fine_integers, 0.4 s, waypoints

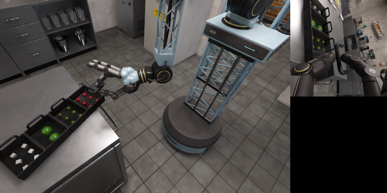R 813 -167 185, 83 -50 -25, -4 -50 86, 9, tips 0 -18 176, 30 114 166, 0 14 178, -30 114 166. Camera 982 307 679, -44 -48 -76, -76 65 4
81315,-16708,18506,18750,5411,10360,931,0,-1815,17607,3034,11419,16570,0,1446,17792,-3034,11419,16570

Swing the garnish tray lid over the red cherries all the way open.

79480,-15623,19403,18752,5392,10345,2389,0,-2706,17605,3034,11919,16170,0,2291,17795,-3034,11919,16170
